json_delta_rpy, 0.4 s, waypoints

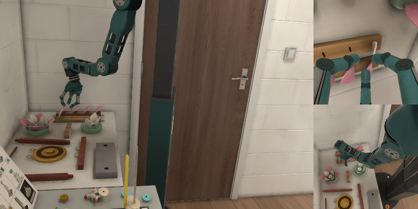R 438 -163 115, 35 -10 -93, 89 -27 37, 27, tips 0 -22 153, 19 11 153, -19 11 153. Base. Camera -198 1366 699, 8 -94 -33, -99 -11 7

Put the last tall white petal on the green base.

{"arm": {"position": {"x": 27.3, "y": -11.2, "z": -2.0}, "rotation": {"roll": -0.1, "pitch": -0.6, "yaw": 29.8}, "grip": 0.19, "thumb": {"thumb_x": 0.0, "thumb_y": 0.1, "thumb_z": 0.0}, "index": {"index_x": 0.4, "index_y": -0.1, "index_z": 0.4}, "middle": {"middle_x": -0.7, "middle_y": 0.1, "middle_z": 0.4}}}
